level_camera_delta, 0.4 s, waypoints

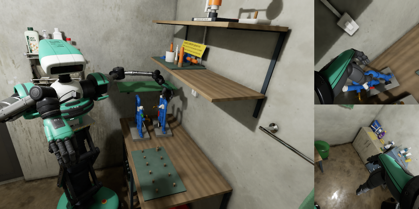R -287 437 498, 0 100 0, 72 0 -69, 96, tips 15 -12 123, 21 106 124, 4 106 125, -13 107 122, -28 104 102. L 122 559 1354, 0 100 1, -98 0 -19, 40, tips 15 -19 124, 24 -75 125, 6 -74 125, -10 -40 66, -22 -39 59. Base. Camera 939, 3 42 91, 100 -7 0

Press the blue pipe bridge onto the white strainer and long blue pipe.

R501500500 L510501441500500500501t500500500i501500500m500500500r500500500l500500500
